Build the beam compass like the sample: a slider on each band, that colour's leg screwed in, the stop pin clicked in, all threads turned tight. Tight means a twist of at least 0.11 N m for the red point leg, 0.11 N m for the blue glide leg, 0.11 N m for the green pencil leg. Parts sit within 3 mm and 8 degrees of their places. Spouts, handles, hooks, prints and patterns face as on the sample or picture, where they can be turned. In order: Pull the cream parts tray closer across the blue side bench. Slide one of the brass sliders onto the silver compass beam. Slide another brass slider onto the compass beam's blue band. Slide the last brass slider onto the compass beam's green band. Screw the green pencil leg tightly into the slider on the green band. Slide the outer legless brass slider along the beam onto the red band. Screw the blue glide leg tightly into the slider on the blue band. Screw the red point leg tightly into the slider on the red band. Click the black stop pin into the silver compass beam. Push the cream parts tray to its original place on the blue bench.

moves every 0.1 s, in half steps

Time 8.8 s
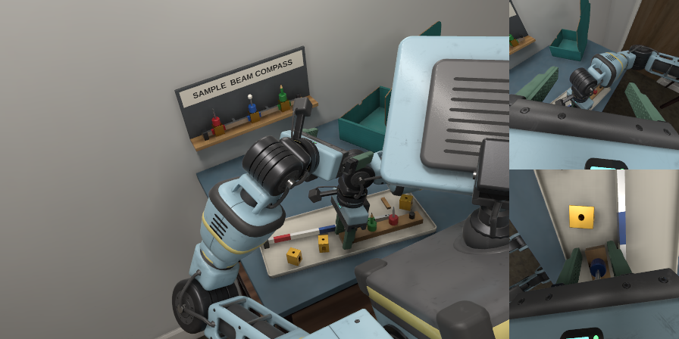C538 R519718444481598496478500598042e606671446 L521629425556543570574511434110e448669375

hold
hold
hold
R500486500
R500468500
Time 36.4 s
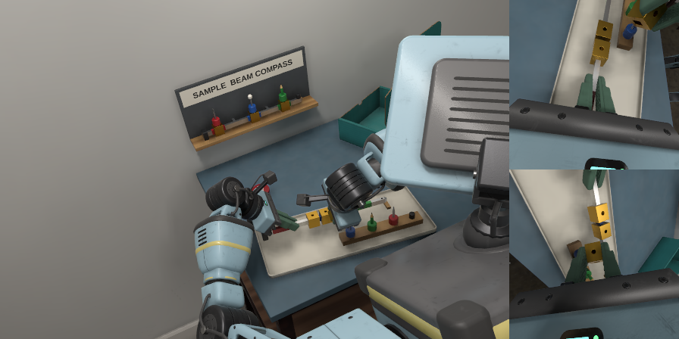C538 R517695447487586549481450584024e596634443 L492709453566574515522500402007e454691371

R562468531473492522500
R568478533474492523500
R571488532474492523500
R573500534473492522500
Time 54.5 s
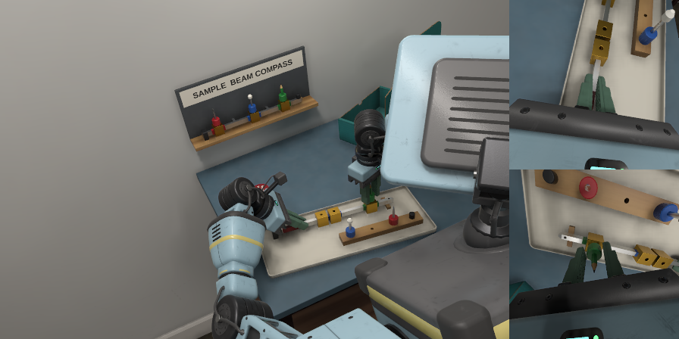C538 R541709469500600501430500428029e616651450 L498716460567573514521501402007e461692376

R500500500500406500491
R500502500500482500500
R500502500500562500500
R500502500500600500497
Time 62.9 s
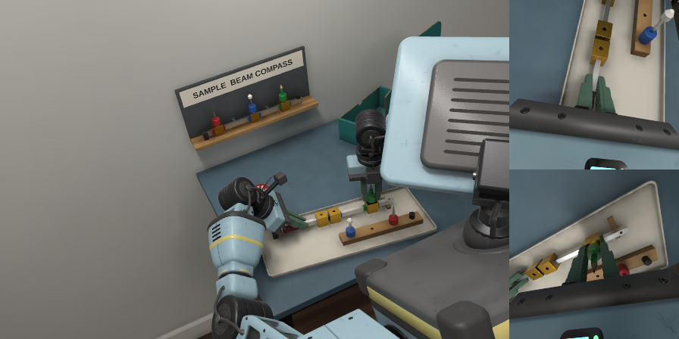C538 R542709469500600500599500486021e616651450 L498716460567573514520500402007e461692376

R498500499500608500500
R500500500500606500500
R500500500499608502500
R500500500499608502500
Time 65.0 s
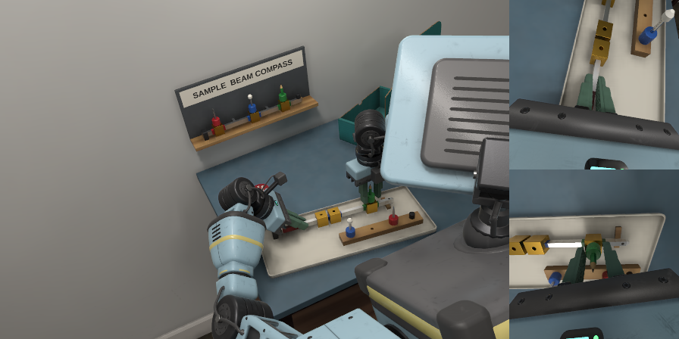C538 R541710469500600500587500549029e616651450 L498716460567573514520500402007e461692376

R500500500500392500500e500496500
R500500500500394500500
R500498500501394498500
R500500500501392498500
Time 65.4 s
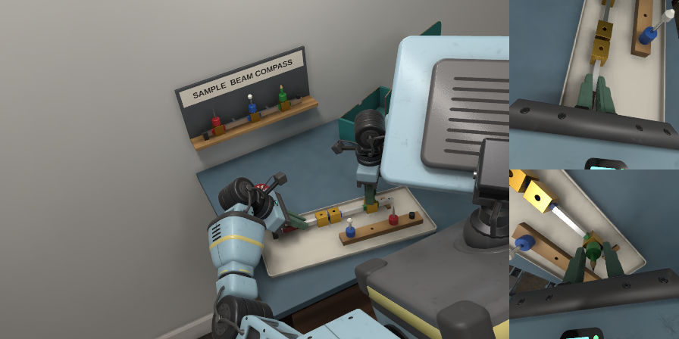C538 R541709469500600500525500597029e616651450 L498716460567573514520500402007e461692376

R500500500500392500500
R500500500500392500500
R500500500500390500500
R500500500500392500500
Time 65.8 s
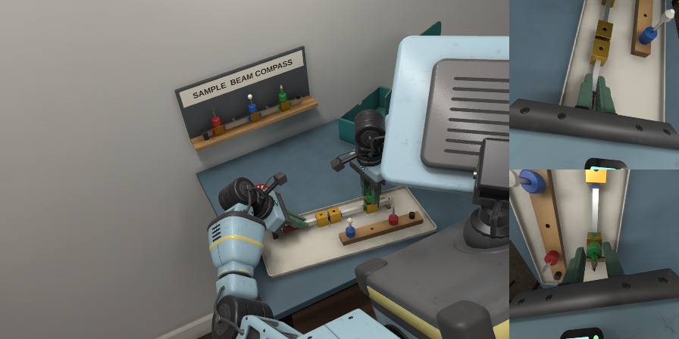C538 R541709469500600500447500585029e616652450 L498716460567573514520500402007e461692376

R500500500501392498500e500498500
R500500500501392498500
R500500500500394500500
R502500501500394500500
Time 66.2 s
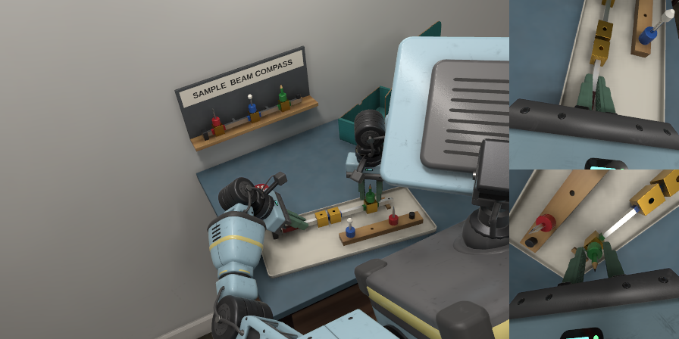C538 R541709469500600500402500520029e616652450 L498716460567573514520500402007e461692376

R502502501501392498500
R500500500501392498500e497496500
R498500499500392500500
R500500500500392500500
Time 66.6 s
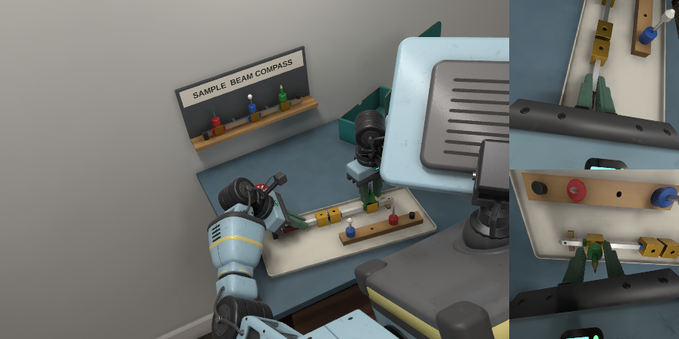C538 R541710469500600500418500442029e616652450 L498716460567573514520500402007e461692376

R500500500501392498500
R500500500501408498490
R500500500500482500500
R500500500500562500500
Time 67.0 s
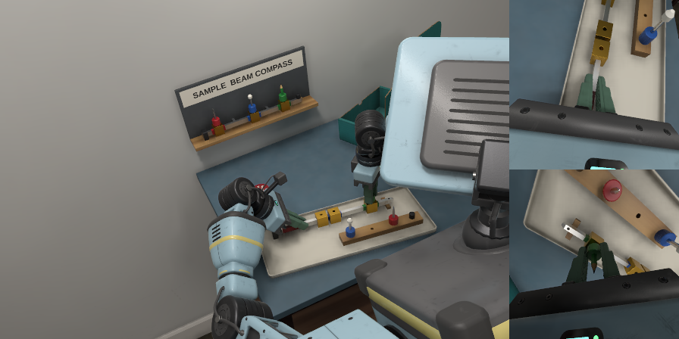C538 R541710469500600501443500418021e616652450 L498716460567573514521500402007e461692376

R500500500500602500500e498492499
R500500500499608502500
R500500500499608502497
R500500500499608502500
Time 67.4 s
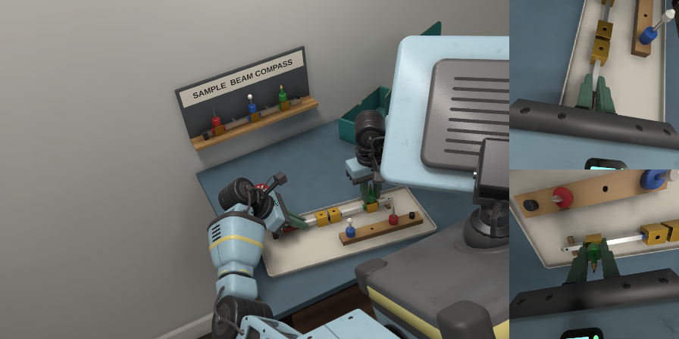C538 R541710469500600500401500484021e616652450 L498716460567573514521500402007e461692376

R500500500500608500500
R500500500500608500500
R500500500499608502500
R502500501499608502500e506494499
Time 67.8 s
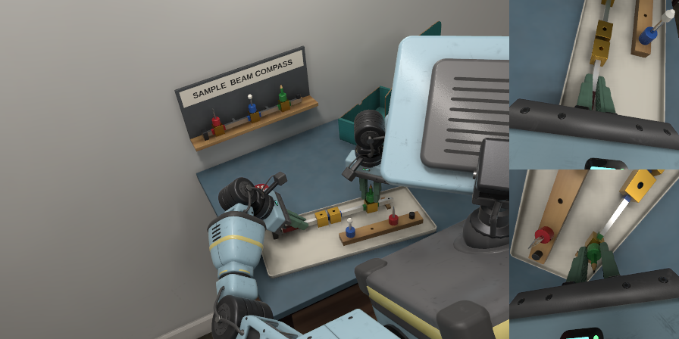C538 R541710469500600500421500561021e616652450 L498716460567573514521501402007e461692376

R503500500500606500500
R501500498500608500500
R500500500500608500500
R500500500499608502500
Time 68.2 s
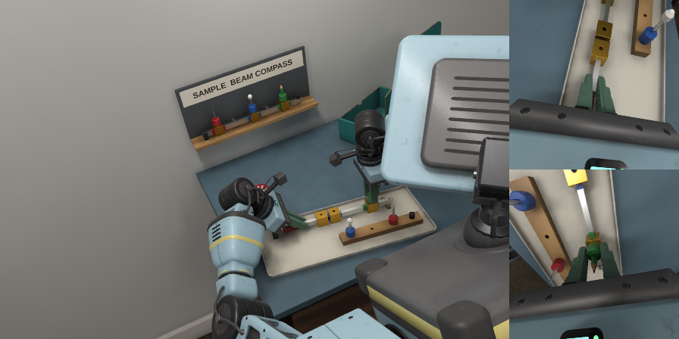C538 R542710469501600500489500599021e616651450 L498716460567573514520500402007e461692376

R500500500499608502500
R498500499500608500500e500496500
R498500499500606500500
R498500499500608500500
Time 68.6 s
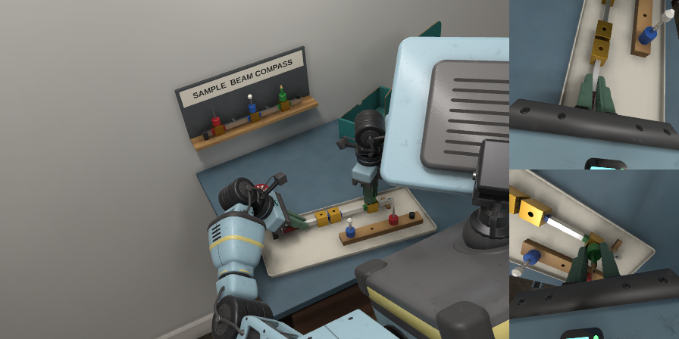C538 R541710469500600500564500576021e616651450 L498716460567573514520500402007e461692376

R500500500500608500500
R500500500499608502500
R500500500499606502500e503494500
R501500498500608500500
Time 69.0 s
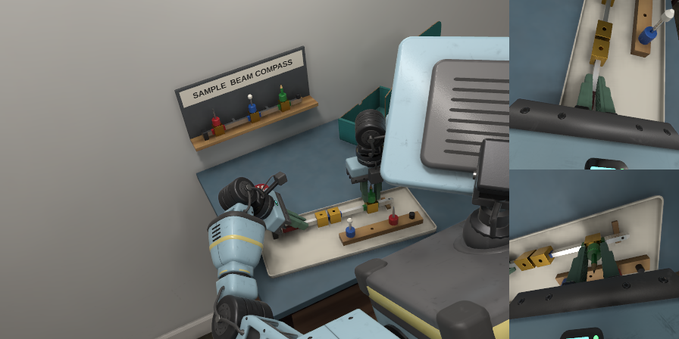C538 R542710469500600499600500506021e616651450 L498716460567573514520500402007e461692376

R500500500500608500500
R500500500500608500500
R500500500500608500500
R500500500500608500500
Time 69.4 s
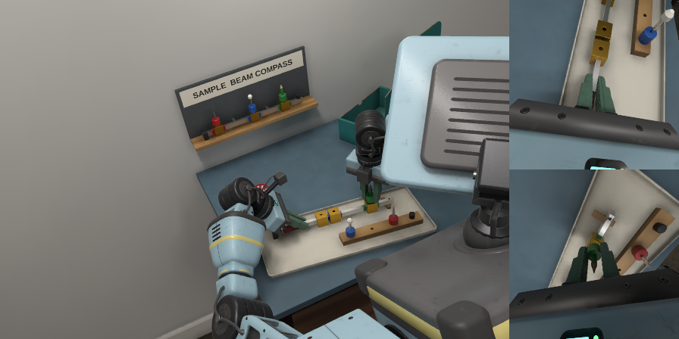C538 R542710469500600500573500432021e616650450 L498716460567573514520500402007e461692376

R500500500499608502500e500492500
R500500500499600502500
R500500500500562500500
R500500500500522500500
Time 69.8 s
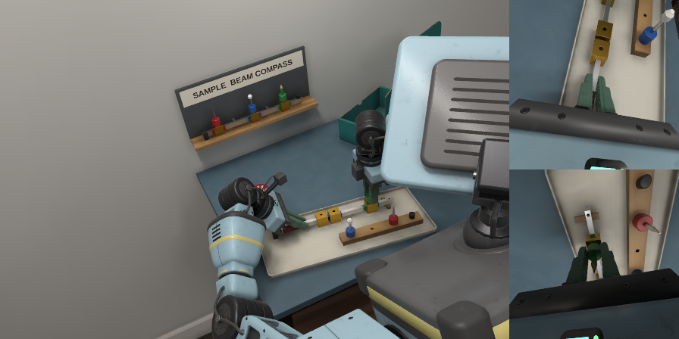C538 R542710469500600500524500403021e616649450 L498716460567573514520500402007e461692376

R500500500500504500500
hold
hold
R500500500500516500500
R500500500500532500500
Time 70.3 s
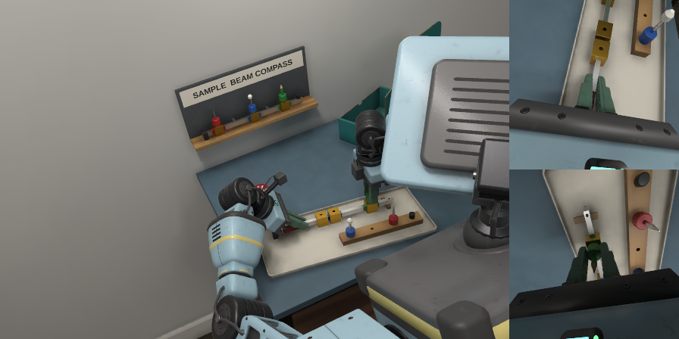C538 R542710469500600500518500402021e616649450 L498716460567573514520500402007e461692376

R500500500500524500500
hold
hold
R500500500500458500508
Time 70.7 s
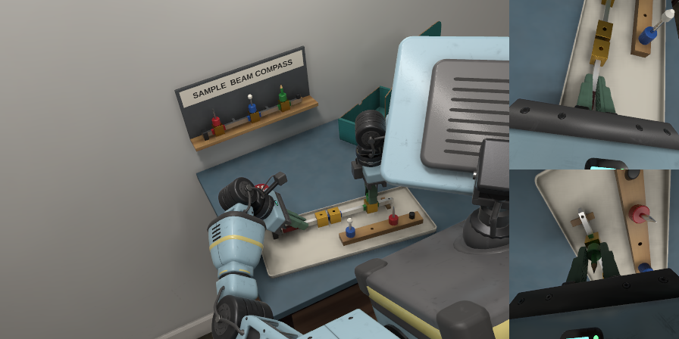C538 R542710469500600500508500400021e616649450 L498716460567573514520500402007e461692376

R500500500500414500500
R500500500501398498500
R500500500501400498500
R500500500500398500500
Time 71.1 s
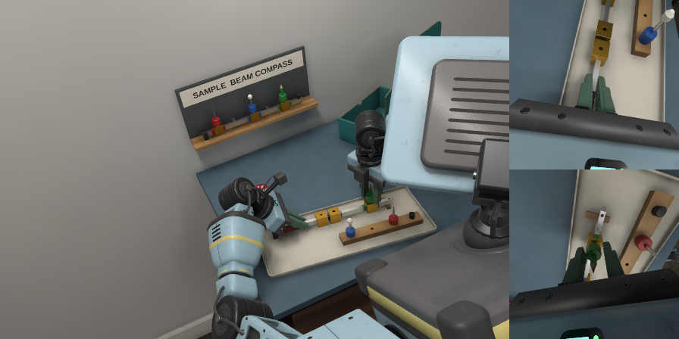C538 R541710469500600500570500429029e616650450 L498716460567573514520500402007e461692376

R500500500500398500500
R500500500501398498500
R500500500501398498500e501494498
R500500500500398500500
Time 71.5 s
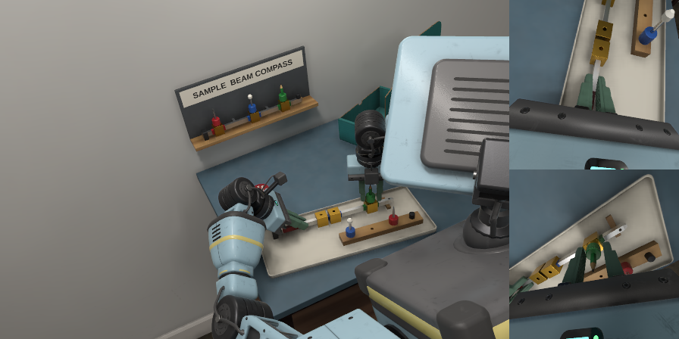C538 R542710469500600500600500497029e616650450 L498716460567573514520500402007e461692376

R500500500500398500500
R501502498500398500500
R500500500500398500500
R500500500501400498500
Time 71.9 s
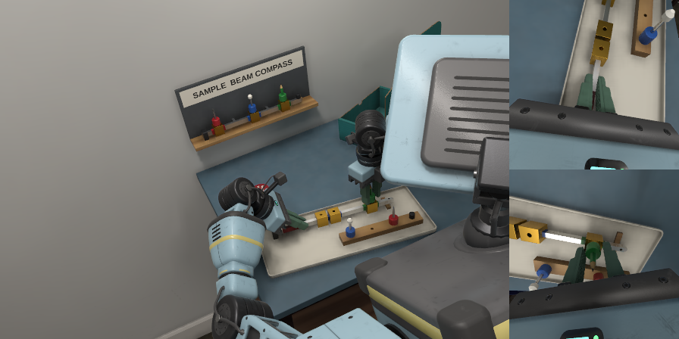C538 R542710469500600499574500568029e616651450 L498716460567573514520500402007e461691376

R500500500501398498500
R500498500500396500500
R500500500500398500500
R500500500500400500500
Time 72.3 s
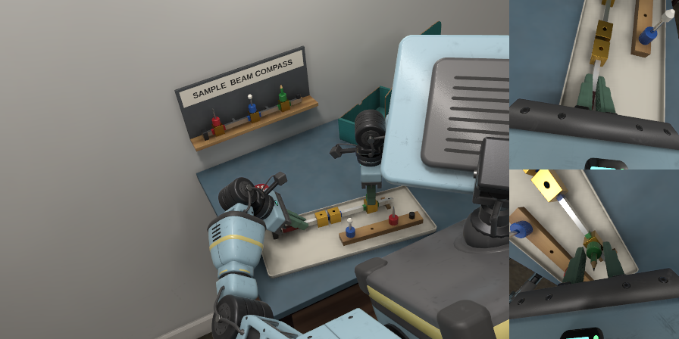C538 R542710469500600500506500600029e616652450 L498716460567573514520501402007e461691376

R500500500500398500500
R500500500501398498500e500494500
R500500500501400498500
R500500500500398500500
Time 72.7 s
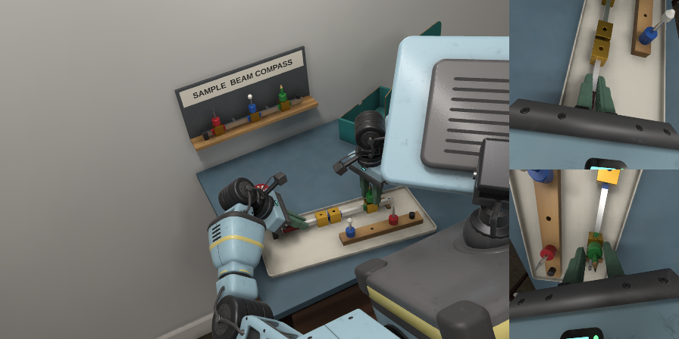C538 R542710469500600500436500576029e616651450 L498716460567573514520500402007e461692376

R500498500500396500500
R502500501501398498500
R500500500501412498490
R500500500500482500500
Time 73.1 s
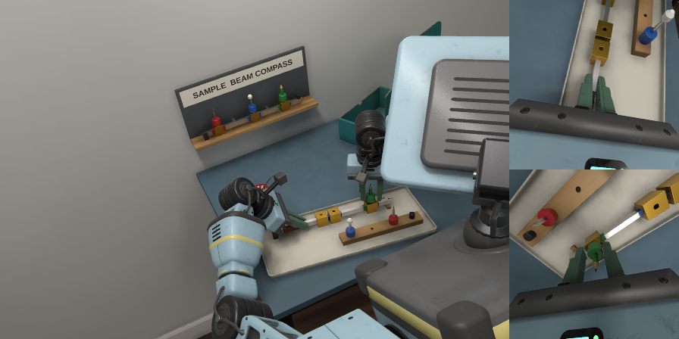C538 R542710469500600501401500514023e616652450 L498716460567573514520501402007e461692376

R500500500499560502500
R500502500499596502500e497494500
R500502500500602500500
R500500500500602500497
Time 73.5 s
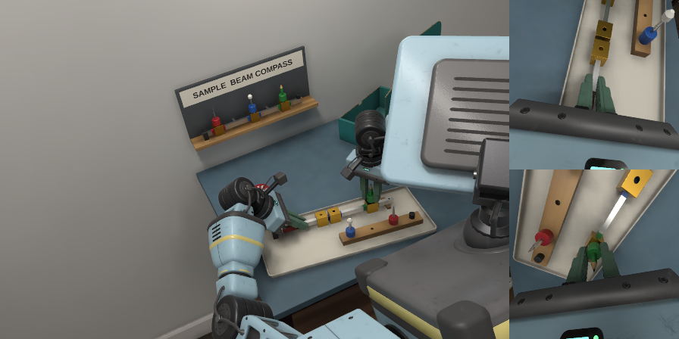C538 R542710469500600500425500566021e616651450 L498716460566573514520501402007e461692376

R500500500499602502500
R500500500499602502500
R500500500500602500500
R498500499500602500500
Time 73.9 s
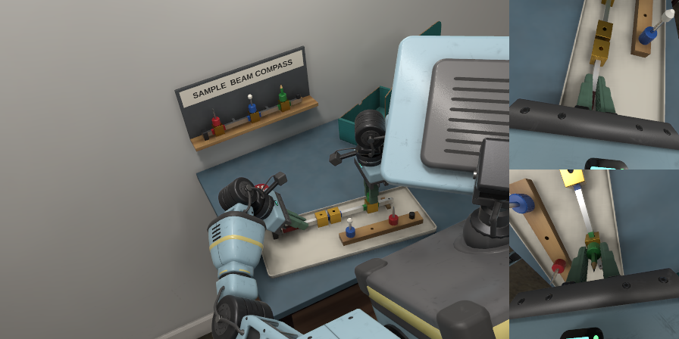C538 R542710469501600500492500600021e616651450 L498716460567573514520500402007e461692376

R500500500499596502500
R500500500499560502500
R500500500500520500500
hold
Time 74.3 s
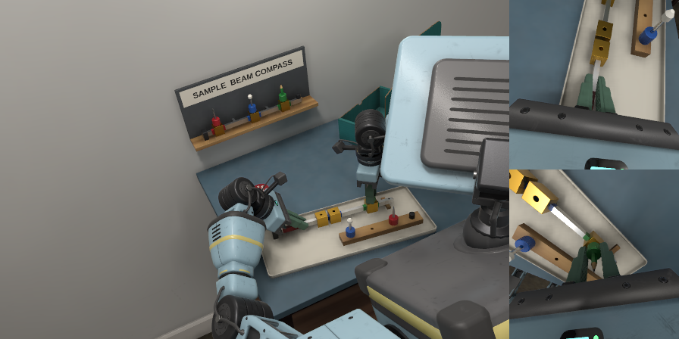C538 R542710469500600499537501593021e616652450 L498716460567573514520500402007e461692376

hold
R500500500500544500500e500494500
R500500500500588500500
R500500500500602500500
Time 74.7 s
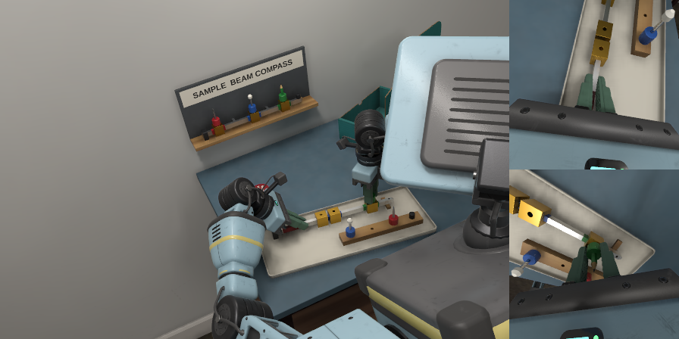C538 R542710469500600499564500577021e616651450 L498716460567573514520500402007e461692376

R500500500502596501500
R500500500502562501500
hold
hold
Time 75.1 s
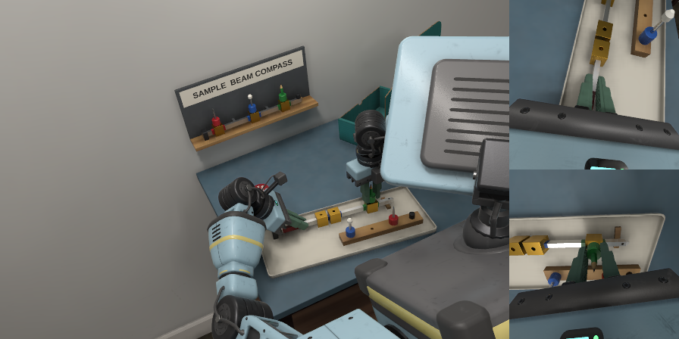C538 R542710469500600500592500540021e616651450 L498716460567573514520500402007e461692376

R500500500500500500500
hold
R500500500500506500500
R500500500500544500500
R500500500499584502500e500492500
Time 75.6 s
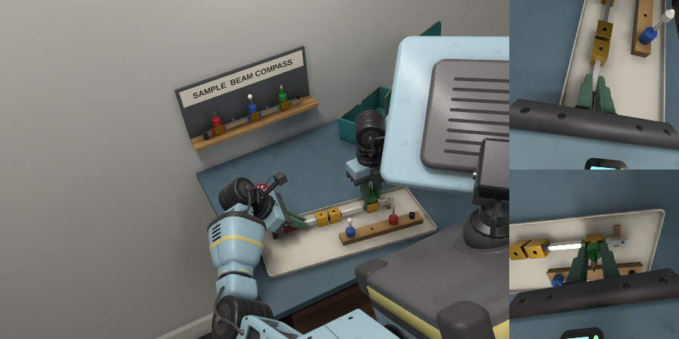C538 R542710469500600500597500526021e616651450 L498716460567573514520500402007e461692376

R500500500499600502500
R500500500500596500500
R500500500500562500500
hold
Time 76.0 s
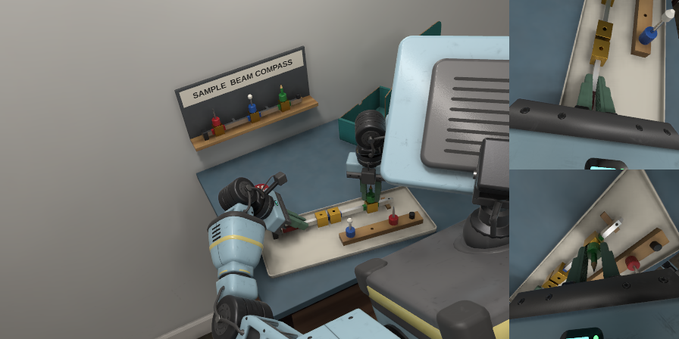C538 R541710469500600500593500464021e616650450 L498716460567573514520500402007e461692376

hold
hold
R500500500500544500500
R500500500500588500500
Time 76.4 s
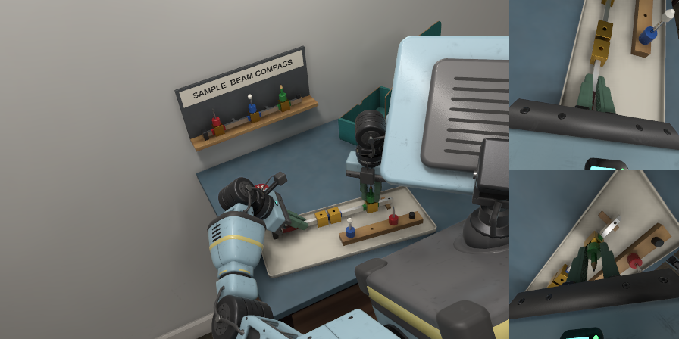C538 R541710469500600500587500452021e616650450 L498716460567573514520500402007e461692376

R500500500500602500500
R500500500500596500500
R500500500500560500500
R501500498500522500500
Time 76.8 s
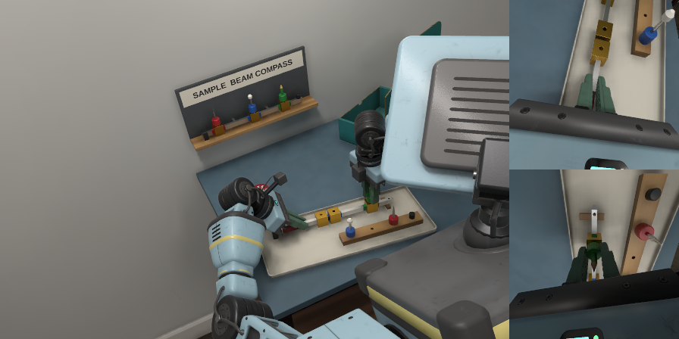C538 R541710469500600500541500409021e616650450 L498716460567573514520500402007e461692376

hold
hold
R500500500500454500508
R500500500500408500500e500496500
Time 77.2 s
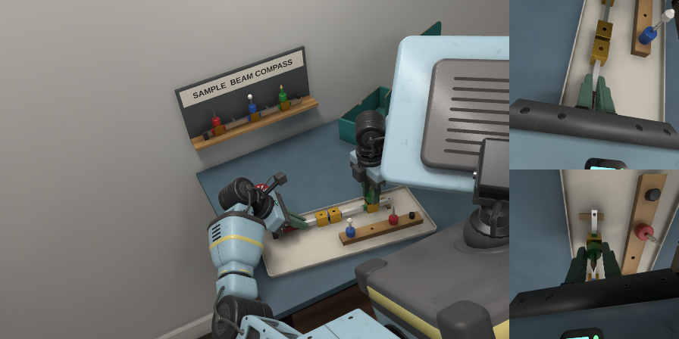C538 R542710469500600500551501414029e616650450 L498716460567573514520500402007e461692376

R500500500500390500500
R500500500500390500500
R500502500501390498500
R502500501501390498500
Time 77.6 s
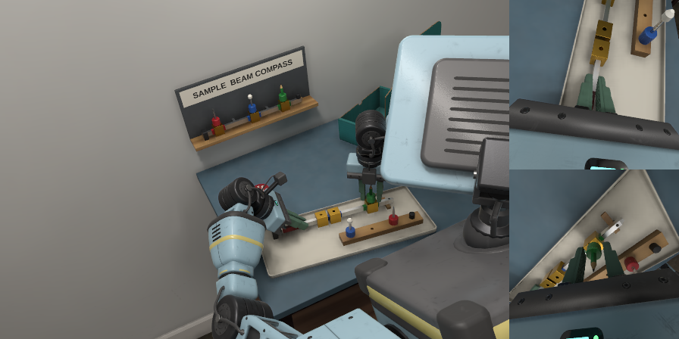C538 R542710469500600500598500480029e616650450 L498716460567573514520500402007e461692376

R500500500501390498500
R500500500500390500500
R500500500500390500500
R500500500500390500500
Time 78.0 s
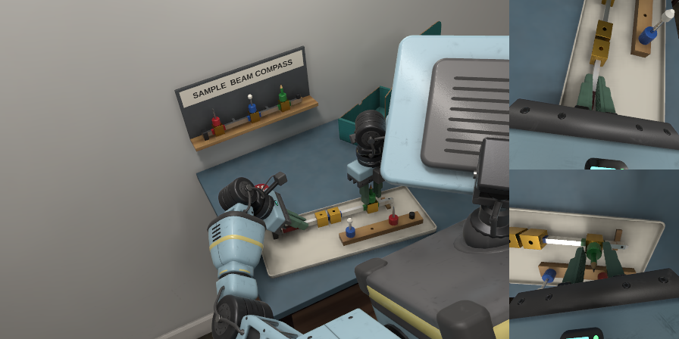C538 R542710469500600500581500559029e616651450 L498716460567573514520500402007e461692376

R500500500501390498500e497498500
R500500500501390498500
R500498500500390500500
R500498500500390500500
